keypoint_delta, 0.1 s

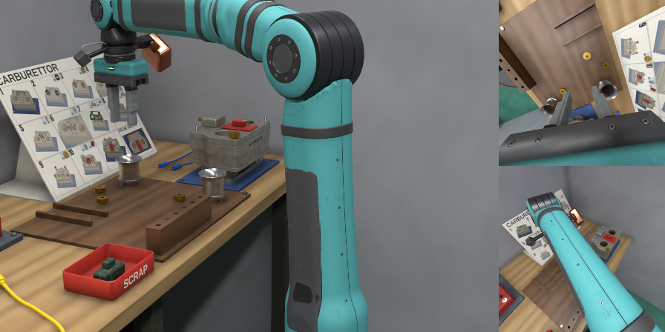R -260 359 1488, 1 100 0, -80 1 59, 38. Camera 539, 0 30 95, 100 0 0

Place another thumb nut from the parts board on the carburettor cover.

R460559482508500526487499473
